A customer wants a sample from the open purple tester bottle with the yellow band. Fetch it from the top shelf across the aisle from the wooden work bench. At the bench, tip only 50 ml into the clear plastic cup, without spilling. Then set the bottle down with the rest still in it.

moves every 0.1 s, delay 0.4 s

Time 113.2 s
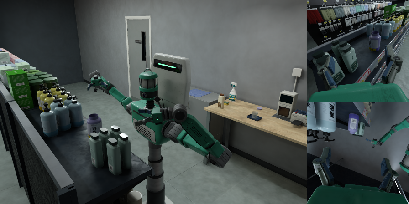C521 R400624642527518405596493526116e397660764 L479624509401514510509493599116e588680506

R501499502 L501498502
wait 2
R502500498500500503500
R504501494499501508500
R507503488499502513500 L501499501
R510504484499503518500
R513506479500503524500e498483489
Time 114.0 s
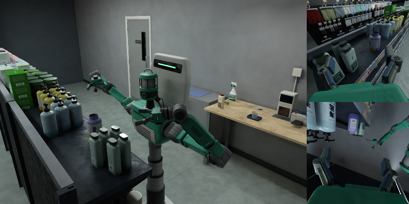C521 R400624642527518405596495526116e397659763 L479624509401514510509493599116e588680506

R514506475500504529500e498479486
R515508471501504532500
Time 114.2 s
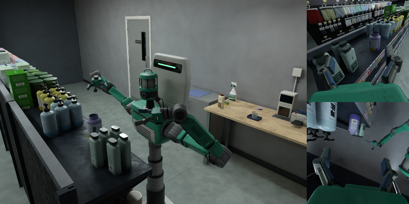C521 R401625639524519405597503525116e397658763 L479624509401514510509493599116e588680506

R516508471503503533500
R517508471504502534500e505465477
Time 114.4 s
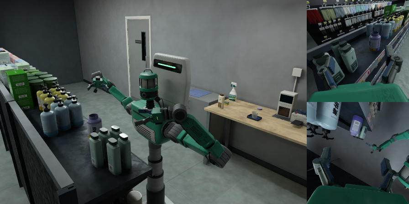C521 R403626635519523404595519523116e397654761 L479624509401514510509493599116e588680506

R517508470505502534500e502467472
R516509470506501534500e501468467
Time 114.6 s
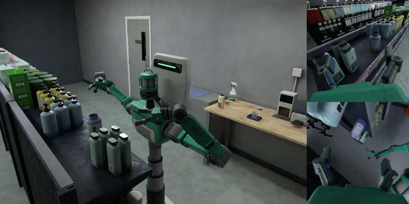C521 R406628629510526404589540521116e397649758 L479624509401514510509493599116e588680506

R515509470508501533500e500469462
R515508471509500533500e499471458
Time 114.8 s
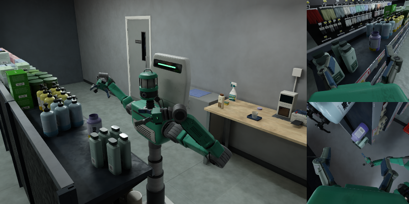C521 R409630622502531405577560521116e398641753 L479624509401514510509493599116e588680506

R516508471510500532500e504470456
R516508472512499532500e506471453 L500498502
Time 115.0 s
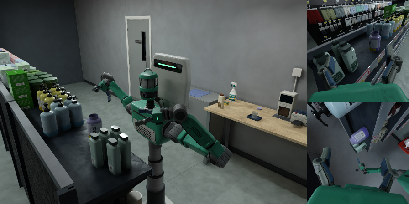C521 R413632616493534406561576523116e399634747 L479624509401514510509493599116e588680506

R516508472513499531500e510472451
R516508471514498531500e510476447
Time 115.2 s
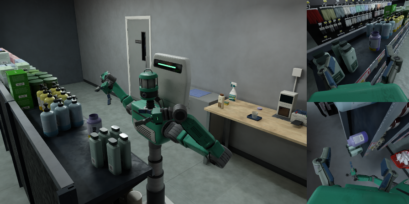C521 R416634609485538409542586529116e398628738 L479624509401514510509493599116e588680506

R516508471516498530500e517476447
R516508472517497529500e525475450
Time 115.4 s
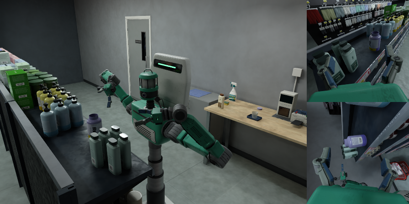C521 R419636603476541412521591536116e400622729 L479624509401514510509493599116e588680506

R516508472518497529500e532475452
R516508472519497528500e532481450
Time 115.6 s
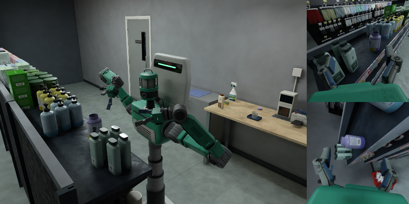C521 R422638596468543416500589546116e402617718 L479624509401514510509493599116e588680506

R516508472520497527500e524490444
R515508472522496525500e525494444
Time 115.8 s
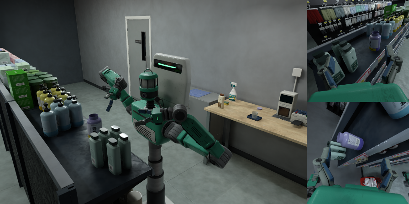C521 R426640590460546421481581556116e407612708 L479624508401514510509493599116e588680506

R514509472522496524500e531495448
R515508474521496522500e535497453
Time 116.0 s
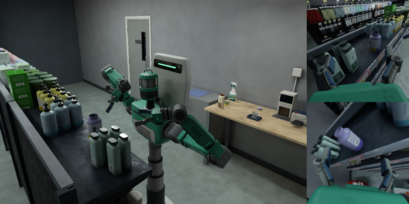C521 R429642583452547426464567566116e414608698 L479624509401514510509493599116e588680506

R515506478520496519500e532500458
R511504483517497515500e526503466
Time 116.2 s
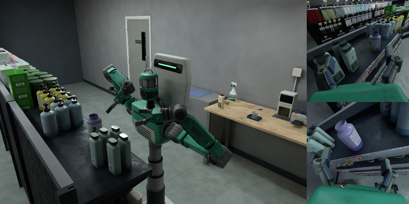C521 R432644577445549432452548573116e418606687 L479624508401513510509493599116e588679506

R507504487513498512500e521504472
R504502492508498508500
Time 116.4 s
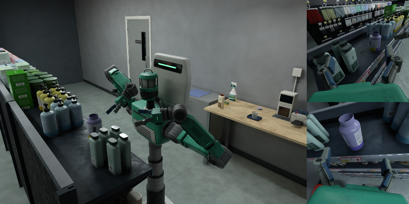C521 R435646571439550438444527578116e425605678 L479624508401514510509492599116e588679506

hold
hold
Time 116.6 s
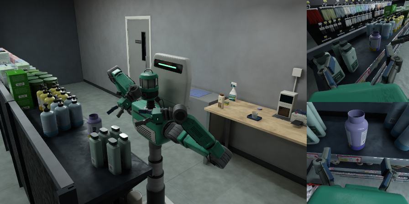C521 R438647567435551444440510579116e431606671 L479624508401513510509493599116e588679506

hold
hold
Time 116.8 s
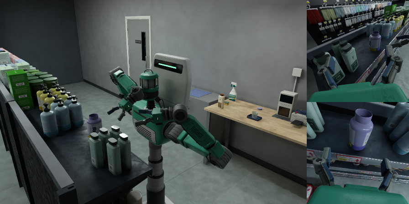C521 R439648564432550446438501579116e434606667 L479624508401514510509493599116e587679506

hold
R501498503
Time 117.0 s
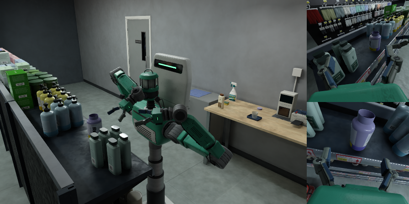C521 R439648564432550446438500578116e434606667 L479624508401514510509493599116e587679506

R501497504
hold
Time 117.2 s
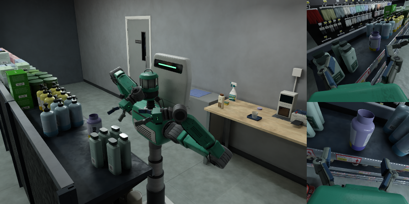C521 R439648564432550446438500578116e434606667 L479624509401514510509493599116e587679506

hold
hold
hold
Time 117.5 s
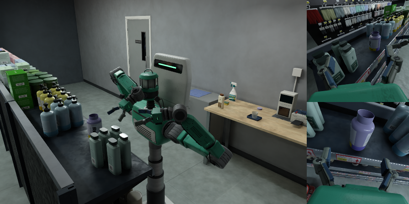C521 R439648564432550446438500578116e434606668 L479624509401514510509493599116e587679506

R500499501
R495501498
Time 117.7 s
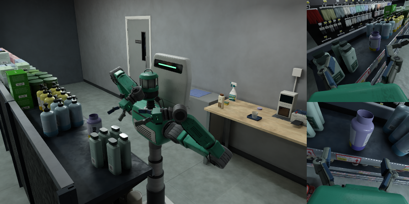C521 R439648565432550446438500578116e434606668 L479624509401514510509493599116e587679506

R489504494
R482507490500501500500
R477509486
R472511482e487513483
